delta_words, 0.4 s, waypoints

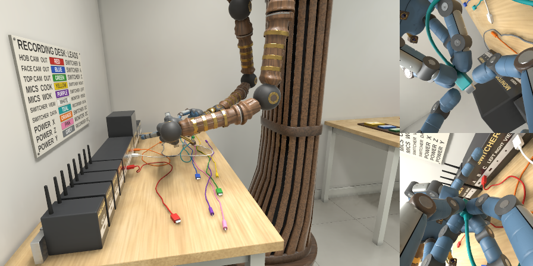R -121 269 1155, -77 17 -62, 38 89 -24, 13, tips 0 -16 179, 13 0 177, -1 17 179, -14 0 178. L -146 274 1145, -11 21 97, 23 96 -18, 29, tips 0 24 163, 146 0 157, 0 -25 163, -144 0 159. Base. Camera 436, -1 25 97, 100 3 0

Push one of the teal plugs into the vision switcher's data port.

R up 1 close 13t500504498i496500499m501492496r505501497 L right 0 tipaway 0 close 10t500495500i500500500m500505500r498500498 B500500500
